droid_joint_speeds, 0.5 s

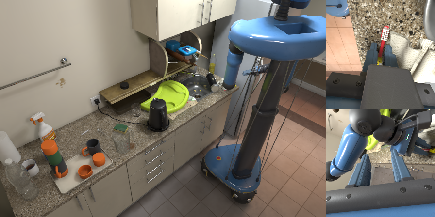R joints 17 -15 110 75 -97 143, 372 -81 1066, 19 95 -26, 59 -32 -74, 41. L joints -30 7 83 2 -87 139, 431 8 876, 2 -5 -100, 94 33 0, 16. Torso joints 830. Base. Camera -1227 977 2167, 75 -15 -65, -20 -98 0

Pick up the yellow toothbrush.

[0.00, 0.00, 0.00, 0.00, 0.00, 0.00, 0.56, 0.00, -0.01, 0.01, 0.00, 0.00, 0.00, 1.00, 0.000, 0.000, 0.000, 0.000]
